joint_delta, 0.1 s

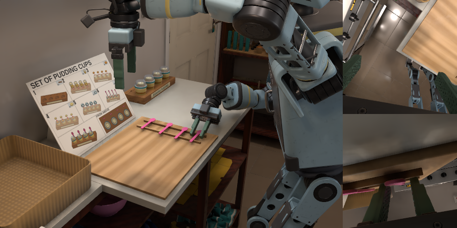R joints 8 24 -24 124 57 -60 139, 342 -49 888, 29 81 -51, -94 34 0, 30. L joints -25 142 41 75 129 -91 20, 507 362 1256, 0 0 -100, 0 -100 0, 110. Torso joints 494. Base. Camera 290 1198 1560, 11 -90 -43, -99 -13 2

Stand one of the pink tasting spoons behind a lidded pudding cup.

R500500500500500500500470 B500500500
